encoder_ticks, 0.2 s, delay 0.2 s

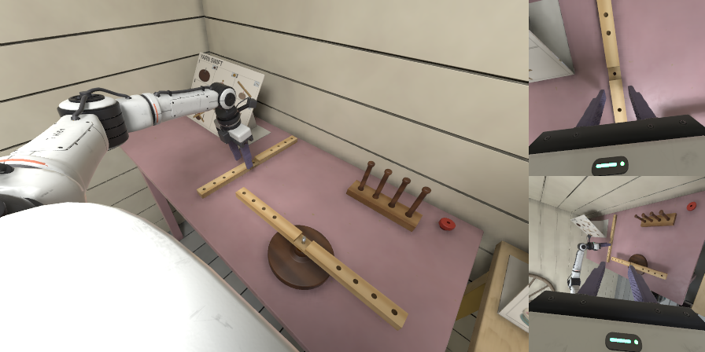R joints 107 50 -72 99 -55 72 -117, 460 -73 1274, 17 74 -65, -3 -66 -75, 54. L joints 70 63 -78 63 86 -68 -5, 550 520 867, 21 -2 -98, -9 -100 0, 54. Torso joints 402. Base. Head 41 43. Camera 132 54 1376, 55 48 -69, 66 -75 0
3269,2619,1225,3176,1424,2865,717,54,2840,2760,1156,2769,3024,1275,1987,54,402,0,0,2048,2517,2540

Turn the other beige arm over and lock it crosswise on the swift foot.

3270,2619,1226,3175,1425,2866,717,54,2834,2735,1124,2731,3039,1313,1974,54,402,0,0,2048,2517,2540
